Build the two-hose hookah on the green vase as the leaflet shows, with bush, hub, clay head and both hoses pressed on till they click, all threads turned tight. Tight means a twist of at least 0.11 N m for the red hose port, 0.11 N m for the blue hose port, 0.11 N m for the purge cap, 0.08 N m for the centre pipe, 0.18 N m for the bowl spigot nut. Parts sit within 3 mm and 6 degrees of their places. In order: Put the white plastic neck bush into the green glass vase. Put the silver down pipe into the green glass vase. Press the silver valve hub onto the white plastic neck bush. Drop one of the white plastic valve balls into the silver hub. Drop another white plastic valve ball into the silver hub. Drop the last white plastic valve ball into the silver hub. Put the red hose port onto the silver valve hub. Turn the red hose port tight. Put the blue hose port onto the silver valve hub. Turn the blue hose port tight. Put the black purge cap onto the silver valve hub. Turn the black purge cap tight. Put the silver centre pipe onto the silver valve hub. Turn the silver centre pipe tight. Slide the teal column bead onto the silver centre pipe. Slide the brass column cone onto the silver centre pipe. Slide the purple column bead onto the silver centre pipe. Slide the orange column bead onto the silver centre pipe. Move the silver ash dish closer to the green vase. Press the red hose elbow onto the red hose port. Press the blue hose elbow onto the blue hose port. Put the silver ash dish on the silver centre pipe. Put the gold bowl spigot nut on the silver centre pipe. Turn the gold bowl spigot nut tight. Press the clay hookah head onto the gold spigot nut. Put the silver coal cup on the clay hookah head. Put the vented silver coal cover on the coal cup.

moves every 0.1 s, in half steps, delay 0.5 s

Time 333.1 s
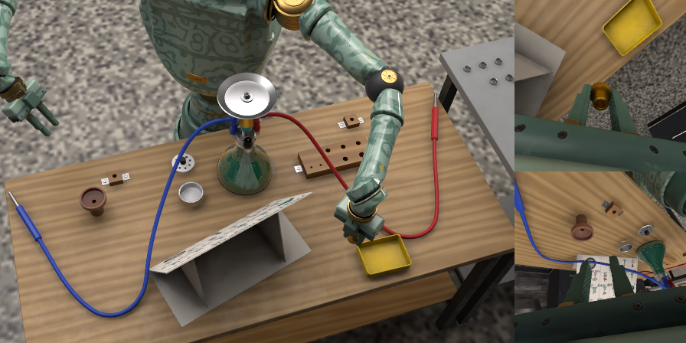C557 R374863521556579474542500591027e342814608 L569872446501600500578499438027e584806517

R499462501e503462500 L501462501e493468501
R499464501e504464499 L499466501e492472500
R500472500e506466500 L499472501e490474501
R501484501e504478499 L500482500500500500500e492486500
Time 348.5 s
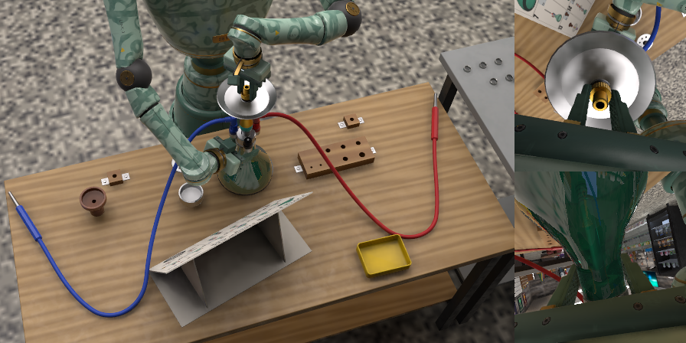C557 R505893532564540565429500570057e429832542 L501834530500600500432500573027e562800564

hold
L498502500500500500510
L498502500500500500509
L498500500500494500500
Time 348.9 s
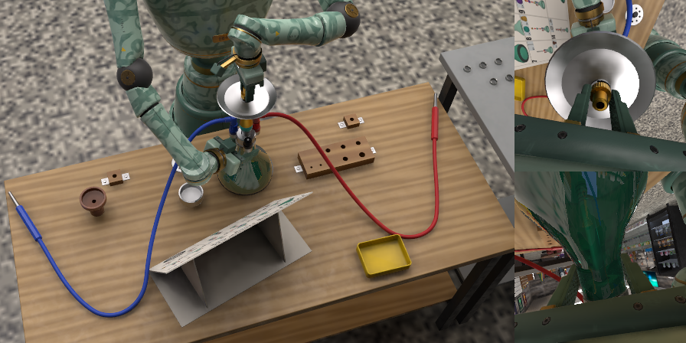C557 R505893532564540565429500570057e429832542 L501834529500600500466500594027e561801564

L500498502498464500500
L500498502498430500500
L500498502500406500500
L500498502500392500500
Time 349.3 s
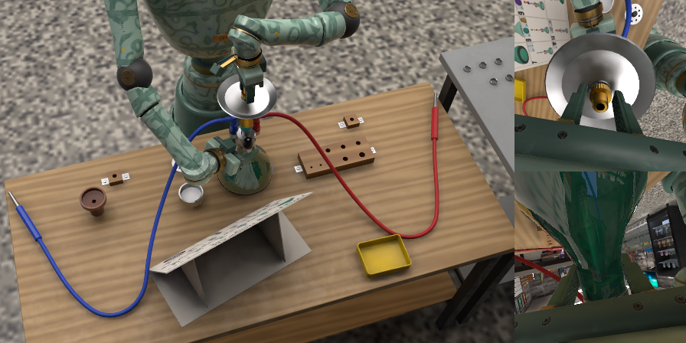C557 R505893532564540565429500570057e429832542 L501835529500600500466500594036e561801564

L500498502498386500500
L500498502498386500500e512466497
L500498502498386500500
L500498502498386500500
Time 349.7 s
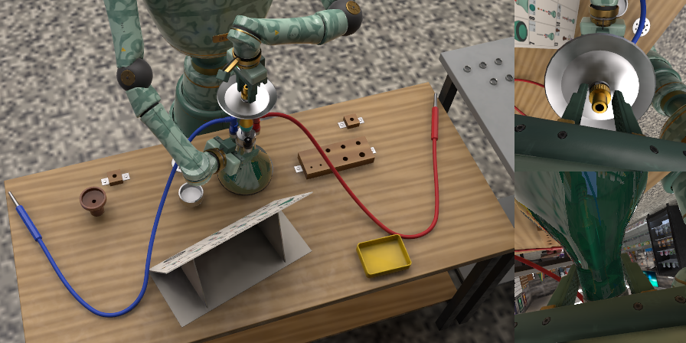C557 R505893532564540565429500570057e429832542 L501835529500600500427500568036e563796563

L500498502498386500500
L500498502498388502500e504466498
L500498500498386502500
L500498502500386500500
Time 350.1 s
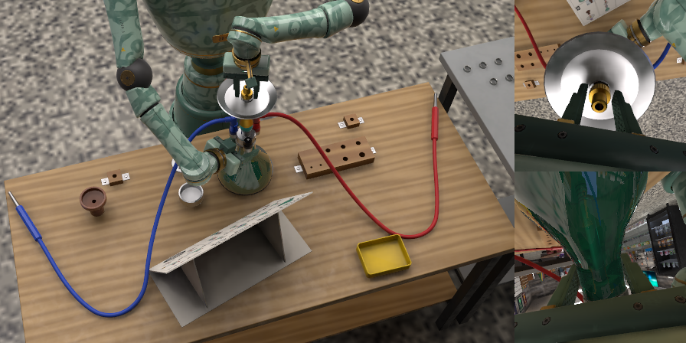C557 R505893532564540565429500570057e429832542 L501835529501600500401501487036e565787562

L500498502500386500500
L500498502498386500500
L500498502498386500500e500468502
L500498502498386500500
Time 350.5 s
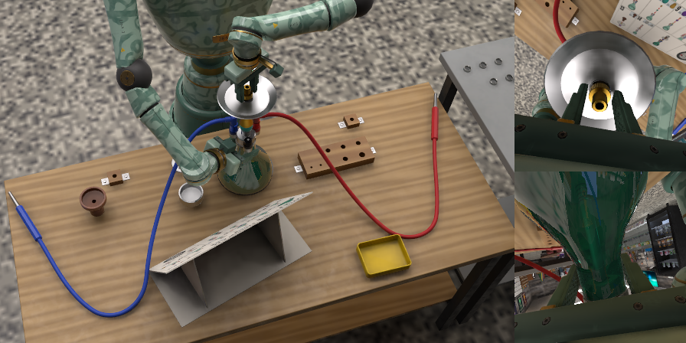C557 R505893532564540565429500570057e428833542 L501835529500600500447500415036e566778561

L500498502498386502500
L500498502498388502500
L500498500500386500500
L498498500500386500500
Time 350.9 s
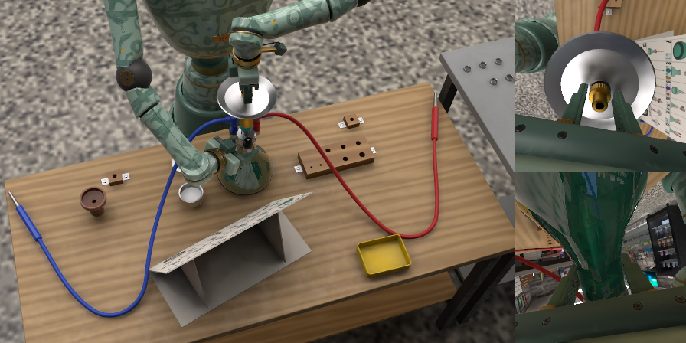C557 R505893532564540565429500570057e429832542 L501834529500600500531500405036e565770561

L500498502498386500500
L500498502498386500500
L500498502498386500500
L500498502498388502500
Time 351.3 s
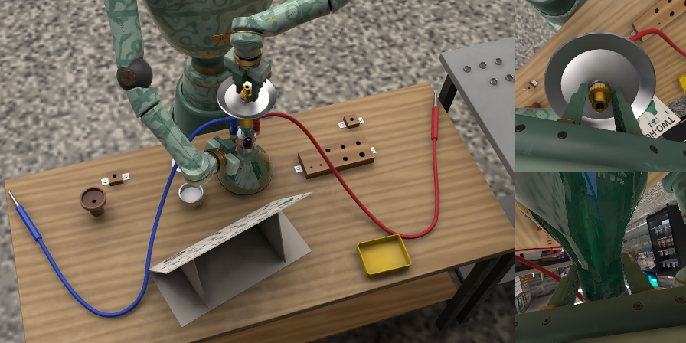C557 R505893532564540565429500570057e429832542 L501834529500600500593500464036e563761562

L500498502498400502500
L500498502500418500500
L500498502500452500500
L500498500500486500494
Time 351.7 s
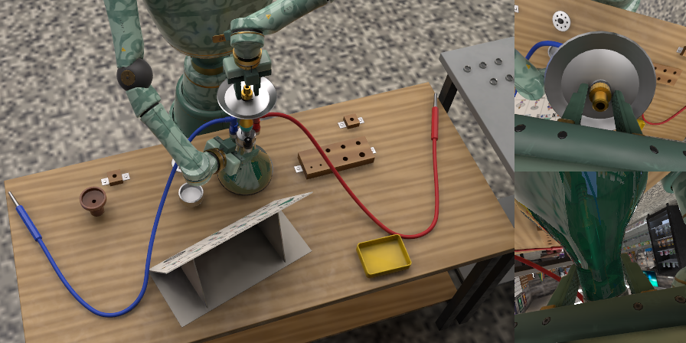C557 R505893532564540565429500570057e429832542 L501835529500600500587500549036e559751562

hold
L500498502500500500494
L498498502500500500494
hold
